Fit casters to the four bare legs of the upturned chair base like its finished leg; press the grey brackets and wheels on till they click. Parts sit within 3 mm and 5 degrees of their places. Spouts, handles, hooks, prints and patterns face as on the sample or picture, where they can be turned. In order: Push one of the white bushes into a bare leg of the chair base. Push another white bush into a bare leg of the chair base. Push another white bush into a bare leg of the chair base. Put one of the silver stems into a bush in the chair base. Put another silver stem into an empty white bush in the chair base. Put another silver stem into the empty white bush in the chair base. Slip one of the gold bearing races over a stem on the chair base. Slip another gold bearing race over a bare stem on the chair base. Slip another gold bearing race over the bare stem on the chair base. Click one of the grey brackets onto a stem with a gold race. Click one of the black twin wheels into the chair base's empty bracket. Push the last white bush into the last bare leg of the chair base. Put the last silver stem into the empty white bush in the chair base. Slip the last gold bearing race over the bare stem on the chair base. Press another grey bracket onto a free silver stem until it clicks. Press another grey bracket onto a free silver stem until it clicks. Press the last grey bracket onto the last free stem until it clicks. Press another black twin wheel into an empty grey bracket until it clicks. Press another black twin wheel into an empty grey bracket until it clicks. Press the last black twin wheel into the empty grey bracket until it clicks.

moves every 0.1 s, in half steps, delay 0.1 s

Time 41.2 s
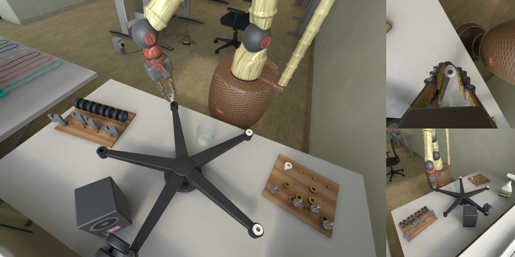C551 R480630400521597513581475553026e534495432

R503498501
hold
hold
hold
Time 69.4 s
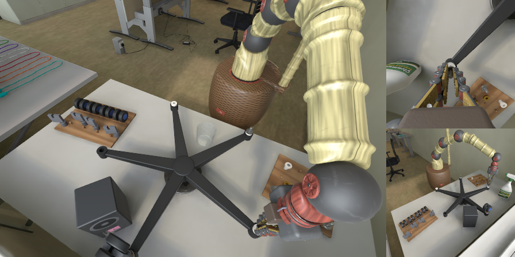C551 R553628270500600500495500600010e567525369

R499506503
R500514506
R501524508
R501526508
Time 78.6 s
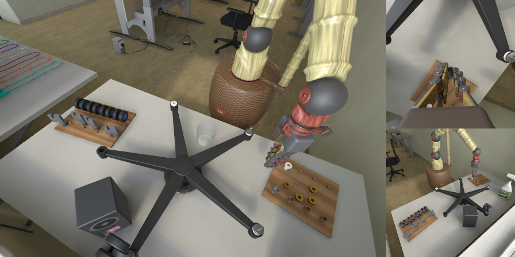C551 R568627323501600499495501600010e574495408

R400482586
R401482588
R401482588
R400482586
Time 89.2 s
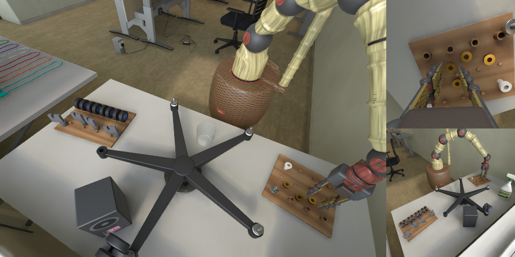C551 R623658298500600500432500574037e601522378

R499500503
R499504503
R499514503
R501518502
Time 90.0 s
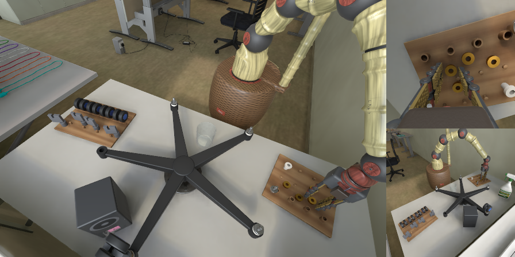C551 R623663298500600500432500574037e601525376

R499496503500500500463
hold
hold
hold
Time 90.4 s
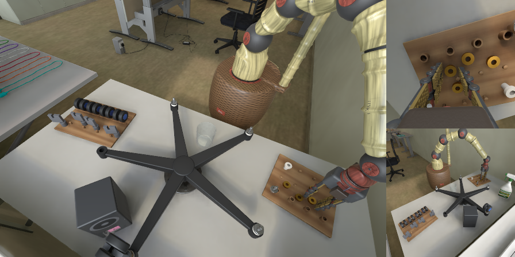C551 R623663298500600500432500574037e601525376

hold
hold
hold
hold
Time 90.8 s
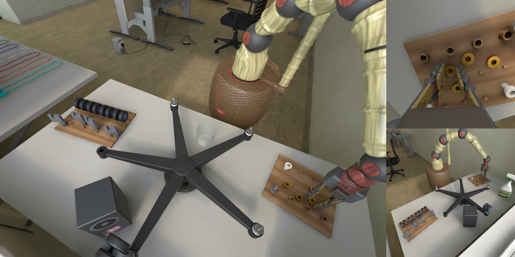C551 R623663298500600500432500574026e601525376

hold
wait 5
R499494504
hold
hold
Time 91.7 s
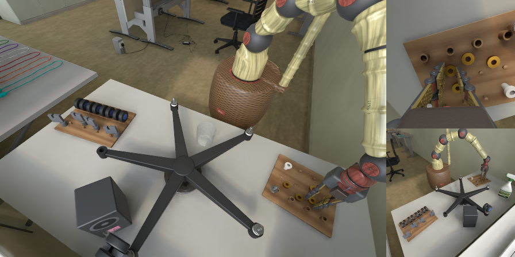C551 R623662299500600500432500574025e601525376

hold
R501474502
R499452503
R494448506
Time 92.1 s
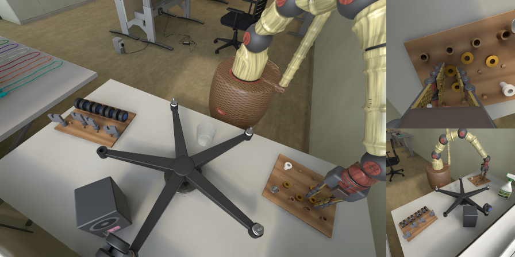C551 R623658298500600500432500574025e601522378

R485464518
R471468533
R457460546
R438446565
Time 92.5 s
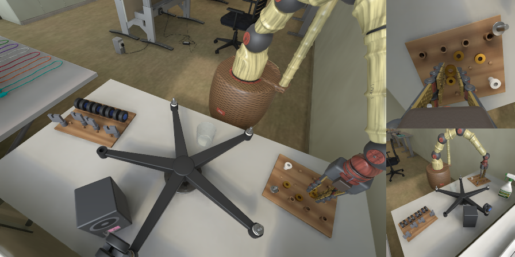C551 R618651304500600500432500574025e597515384

R425440578
R417440585
R417442585
R415444586
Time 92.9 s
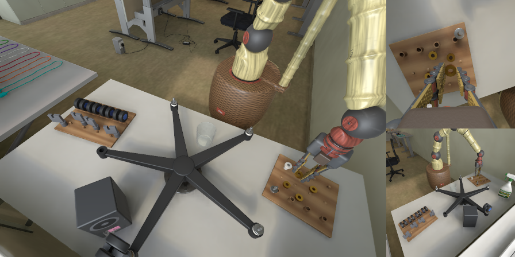C551 R602640320501600499433501574025e588501399

R416446588
R414446588
R414448588
R414448588
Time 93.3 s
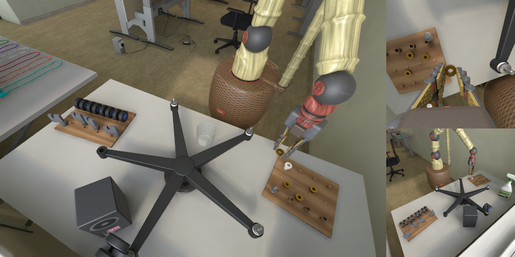C551 R582628340501600499432501574025e580491417

R415452586
R421464579
R433478569
R450496553
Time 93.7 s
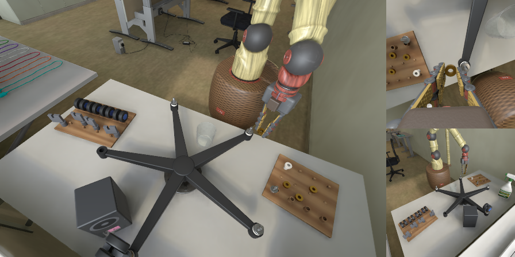C551 R567623355501600499433501574025e576486433

R467508534
R483516518
R494514506
R499508504
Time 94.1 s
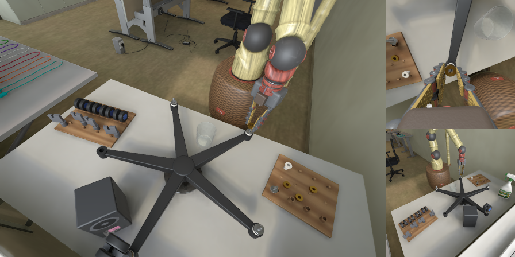C551 R564626357500600500432500574025e575486434

hold
R499496504
hold
hold
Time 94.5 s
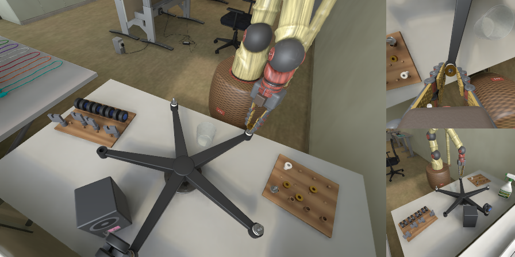C551 R564626358500600500432500574025e575486434

R506500506
R513504513
R515506514
R510506511
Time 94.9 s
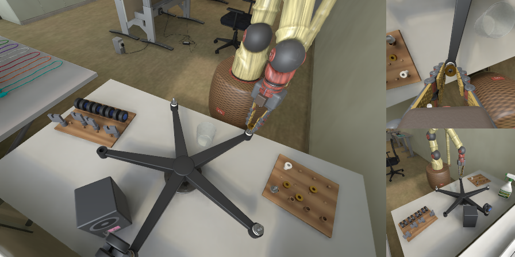C551 R566627359500600500432500574025e576486434

R504504505
R501506502
R501506502
R501508502
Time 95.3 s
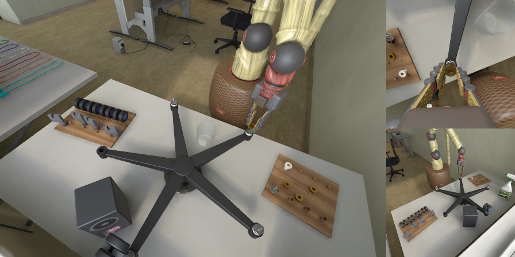C551 R567629360500600500432500574025e576487433

R499512503
R499516503
R499518503
R499516503
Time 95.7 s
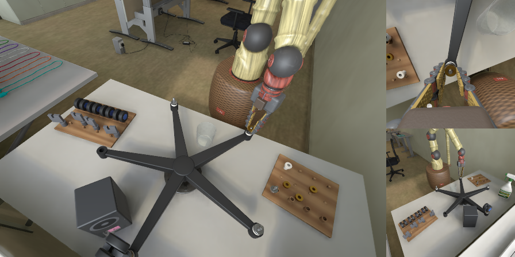C551 R567633360500600500432500574025e575488431

R499510503
R499506503
hold
hold
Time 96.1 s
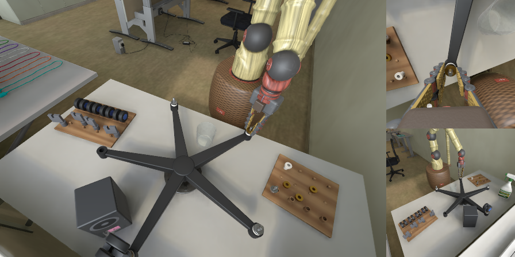C551 R567634360500600500432500574025e575488430

R501498502
hold
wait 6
R501496502500500500510
R501496502500500500508
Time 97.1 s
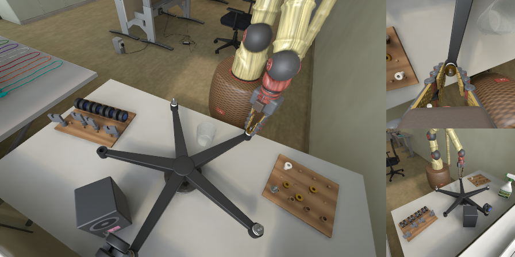C551 R567634359500600501432500574025e575488430

hold
hold
hold
R499498504
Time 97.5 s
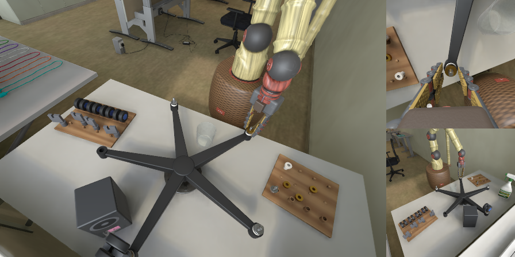C551 R567634359500600501432500574034e575488430

hold
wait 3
R501484502498500501504
R499470503
R499456503
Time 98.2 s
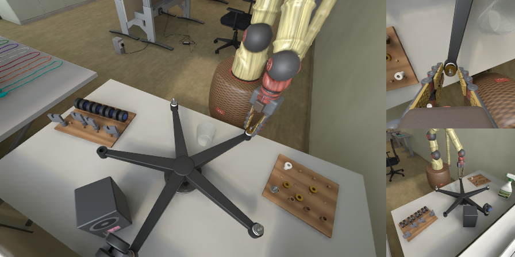C551 R567633359500600500432500574034e575487432

R499452504
R503458501
R509472495
R522484484
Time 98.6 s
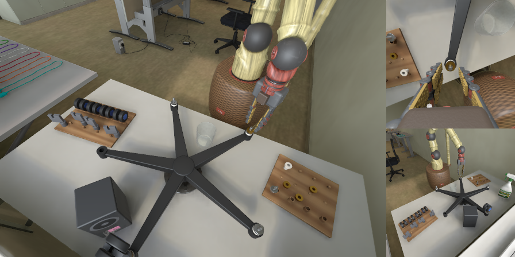C551 R567625359500600499432500574038e576485437

R538490470
R559500455
R576512443
R585526433499498498500
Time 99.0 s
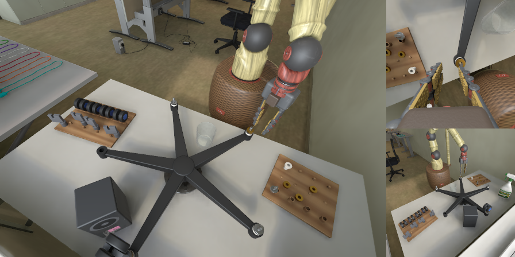C551 R576624352499600500432500574038e579487429

R590536430
R592544429
R593546431
R591548431
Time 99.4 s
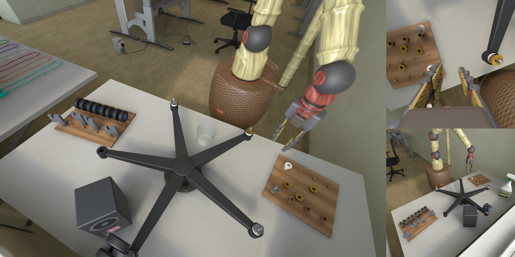C551 R594632337499600501432499573038e586494412

R589548432
R588550430
R588552430
R583554434
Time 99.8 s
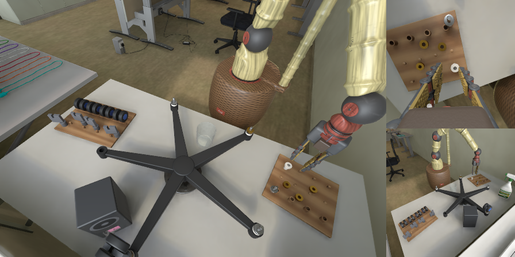C551 R613643322499600501432499573038e595505396

R575554441
R559548455
R542542469
R522528484
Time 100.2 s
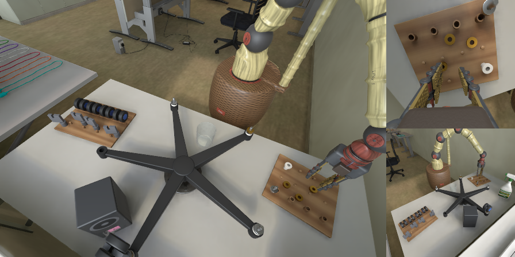C551 R627654311500600501432499573038e603516385

R509518495
hold
R501500502
hold
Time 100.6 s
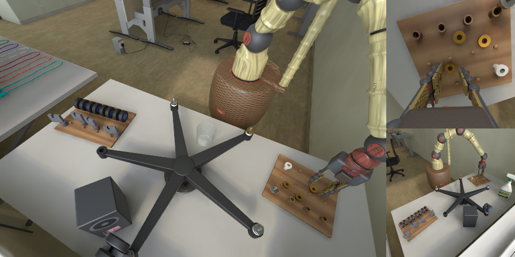C551 R629658309500600500432500573038e604518384

hold
R501506502
R499516503
R499522504
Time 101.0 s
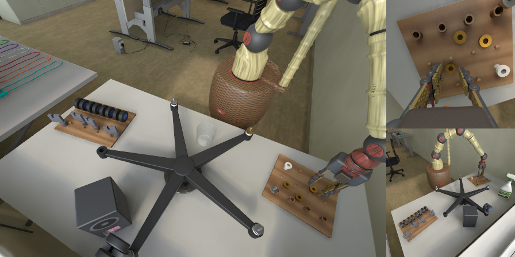C551 R629659309500600500432500573038e604519383

R499518503
R501508502
R501500502
hold
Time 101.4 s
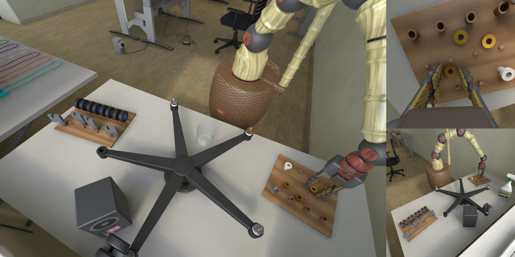C551 R629662309500600500432500573038e604520382

R499496504500500500463
hold
hold
R501496502
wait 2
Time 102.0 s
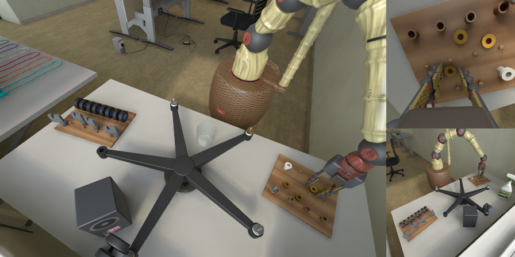C551 R629662309500600500432500573027e604520382

hold
hold
hold
hold
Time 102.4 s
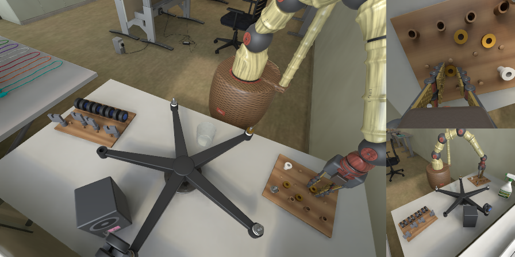C551 R629662309500600500432500573026e604520382

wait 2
R501474502
R498452501
R492448496
R479466494
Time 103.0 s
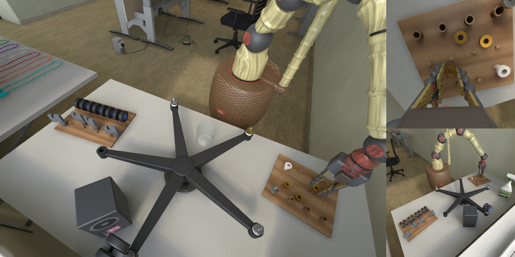C551 R628655309500600500432500573026e603517384

R460468482
R440456467
R418444456
R403438450
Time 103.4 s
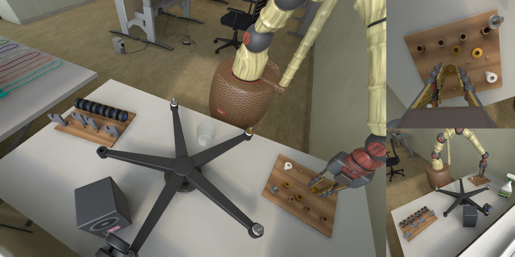C551 R617648303501600500432501573026e597514384

R395438447
R393440445
R390444444
R392444442
